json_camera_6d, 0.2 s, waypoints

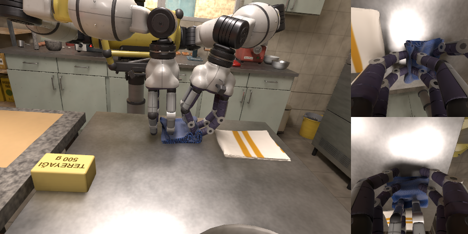R -48 23 777, -3 90 43, -3 -43 90, 63, tips 29 -44 235, 29 44 235, -29 43 234, -29 -44 234. L 76 35 779, -28 88 39, -96 -22 -19, 4, tips 29 14 235, 29 -15 234, -29 -15 234, -29 14 234. Camera 388, 9 -90 -42
{"right": {"position": [-0.048, 0.023, 0.777], "rotation": [-0.999, -0.016, -0.036, -0.026, -0.427, 0.904], "gripper": 0.063, "thumb": [0.029, -0.044, 0.235], "index": [0.029, 0.044, 0.235], "middle": [-0.029, 0.043, 0.234], "ring": [-0.029, -0.044, 0.234]}, "left": {"position": [0.076, 0.035, 0.779], "rotation": [0.077, 0.425, -0.902, -0.957, -0.221, -0.186], "gripper": 0.004, "thumb": [0.029, 0.014, 0.235], "index": [0.029, -0.015, 0.234], "middle": [-0.029, -0.015, 0.234], "ring": [-0.029, 0.014, 0.234]}}

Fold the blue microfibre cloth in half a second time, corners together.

{"right": {"position": [-0.053, 0.022, 0.778], "rotation": [-0.999, -0.038, -0.008, 0.009, -0.428, 0.904], "gripper": 0.063, "thumb": [0.029, -0.044, 0.235], "index": [0.029, 0.044, 0.235], "middle": [-0.029, 0.043, 0.235], "ring": [-0.029, -0.044, 0.235]}, "left": {"position": [0.075, 0.039, 0.781], "rotation": [0.077, 0.432, -0.899, -0.958, -0.216, -0.186], "gripper": 0.000, "thumb": [0.029, -0.016, 0.219], "index": [0.029, 0.027, 0.211], "middle": [-0.029, 0.026, 0.212], "ring": [-0.029, -0.027, 0.212]}}
